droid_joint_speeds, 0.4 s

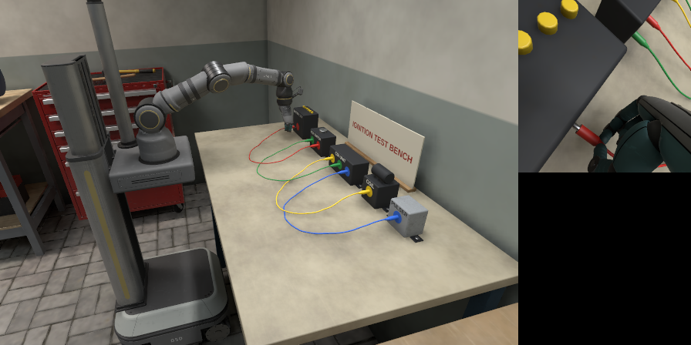R joints 5 59 36 54 -38 78 124, 602 109 34, 8 49 -87, -12 -86 -49, 0, tips 14 30 91, 16 44 92, 6 38 53. Torso joints 494. Base. Camera 155 -1143 535, 21 85 -47, 97 -26 -3

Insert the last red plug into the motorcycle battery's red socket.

[-0.06, 0.09, -0.02, -0.20, -0.01, 0.07, -0.06, 1.00, 0.000, 0.000, 0.000, 0.000, 0.000, 0.000, 0.000, 0.000, 0.000, 0.000, 0.000, 0.000, 0.000]
